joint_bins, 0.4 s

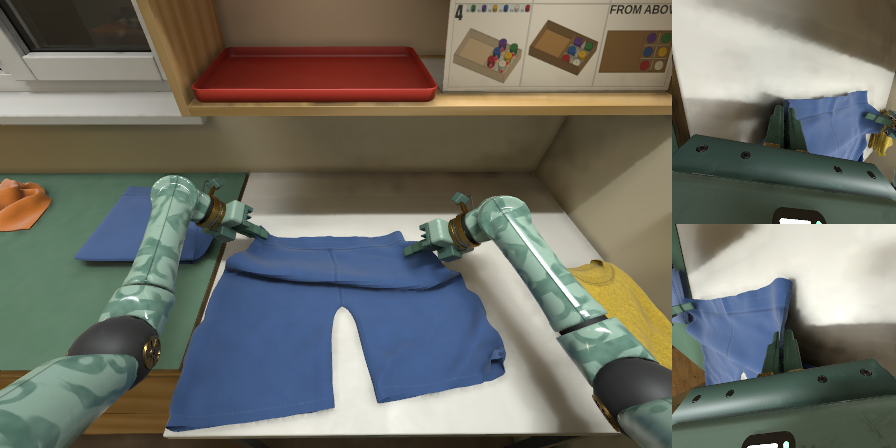R joints 42 25 -25 78 90 -89 35, 588 -173 796, 25 58 -78, 19 -81 -55, 3. L joints 50 6 3 57 73 -104 21, 641 181 795, 24 -59 -77, -19 -80 56, 4. Torso joints 284. Base. Head 0 46. Camera 169 0 1321, 70 0 -72, 0 -100 0

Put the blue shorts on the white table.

131 126 127 121 127 128 129 1 134 127 127 113 123 136 123 13 128 128 128 128 128 128
